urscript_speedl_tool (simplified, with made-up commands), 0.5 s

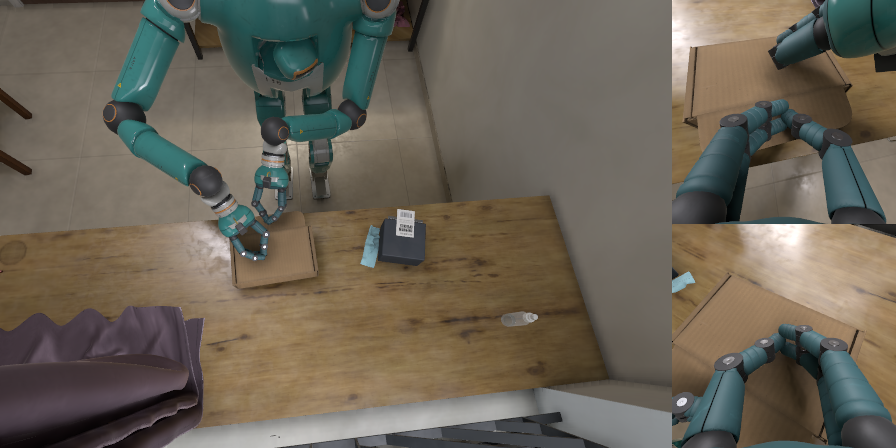R -158 893 227, 46 69 -55, -77 0 -64, 0, tips 0 -7 145, 12 2 146, -12 2 145. L -144 899 330, -10 62 -78, -99 0 13, 0, tips 0 6 145, 12 -3 146, -12 -3 146. Base. Camera 1354, 5 94 33, 100 -5 0

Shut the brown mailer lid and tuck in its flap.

right: speedl(in_tool([0.000, 0.000, 0.000, 0.00, 0.00, 0.00]), a=5)
right: rq_move(255)
right: set_thumb([0.000, 0.000, 0.000])
right: set_index([0.000, 0.000, 0.000])
right: set_middle([0.000, 0.000, 0.000])
left: speedl(in_tool([-0.044, -0.005, 0.052, -0.01, 0.01, 0.01]), a=5)
left: rq_move(255)
left: set_thumb([0.000, 0.000, 0.000])
left: set_index([0.000, 0.000, 0.000])
left: set_middle([0.000, 0.000, 0.000])
set_base([0.000, 0.000, 0.000])
